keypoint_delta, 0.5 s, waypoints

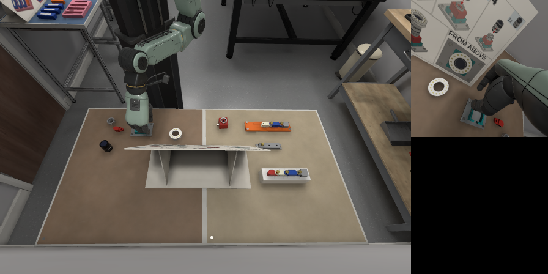R -219 640 429, -3 98 21, -12 21 -97, 15, tips 19 32 149, 20 80 150, 8 53 89, -14 49 80. Base. Camera 741, 2 86 50, 100 -2 0

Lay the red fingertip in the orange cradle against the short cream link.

R327547566504513435505496443t500500500i500500500m500500499r500500499 B500500500
